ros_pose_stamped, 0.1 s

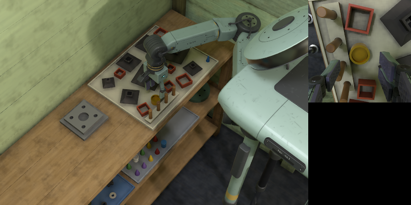R 592 39 840, 0 0 -100, 100 -4 0, 58. Base. Camera -179 793 2247, 42 -41 -81, -70 -71 -1
pose: {position: {x: 0.5917, y: 0.0386, z: 0.8402}, orientation: {x: -0.720, y: -0.694, z: 0.001, w: 0.001}}
gripper: {position: 0.0580}
base: {forward: 0.0000, left: 0.0000, turn_left: 0.000}

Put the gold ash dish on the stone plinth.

pose: {position: {x: 0.5916, y: 0.0399, z: 0.8149}, orientation: {x: -0.720, y: -0.694, z: 0.000, w: 0.001}}
base: {forward: 0.0000, left: -0.0002, turn_left: 0.000}
